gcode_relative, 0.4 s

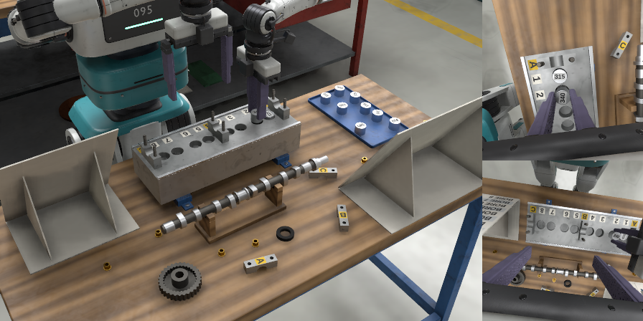R 372 26 294, 0 0 -100, 0 100 0, 128. L 328 214 133, 0 0 -100, 100 1 0, 29. Base. Camera 1396 -513 995, -66 42 -62, 54 84 0

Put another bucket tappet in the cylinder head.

T2 G91 G1 X0.1 Y1.3 Z-4.1 A0.0 B0.0 C0.0 S0.5
